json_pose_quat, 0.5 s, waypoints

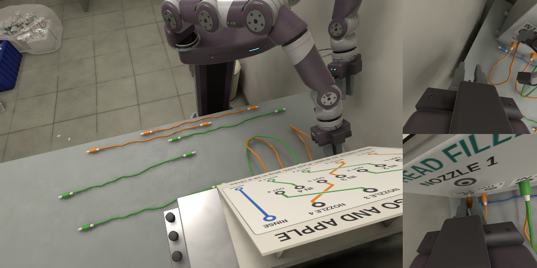R 617 176 981, 58 21 -79, 0 -97 -25, 14. L 431 299 1039, 54 17 -82, 30 -95 0, 25. Base. Camera 779 -281 1625, -48 9 -87, 25 97 -4
{"right": {"position": [0.617, 0.176, 0.981], "rotation": [0.121, -0.946, 0.037, -0.299], "gripper": 0.014}, "left": {"position": [0.431, 0.299, 1.039], "rotation": [0.046, -0.943, -0.143, -0.296], "gripper": 0.025}, "base": [0.000, 0.000, 0.000]}

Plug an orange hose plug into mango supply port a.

{"right": {"position": [0.635, 0.176, 0.985], "rotation": [0.121, -0.943, 0.037, -0.308], "gripper": 0.000}, "left": {"rotation": [0.050, -0.943, -0.141, -0.297]}}
